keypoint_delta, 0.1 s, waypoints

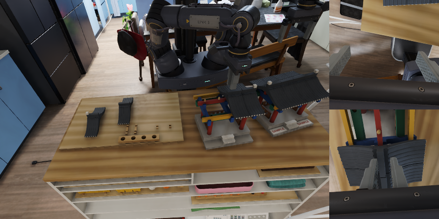R 218 417 570, 0 100 0, -13 0 99, 20. L 538 364 809, 0 100 0, -99 0 -14, 110. Base. Camera 650, -5 68 73, 100 8 0

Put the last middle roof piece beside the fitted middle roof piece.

R434509517502501491498501510 L499500500500500500500499500 B500500500
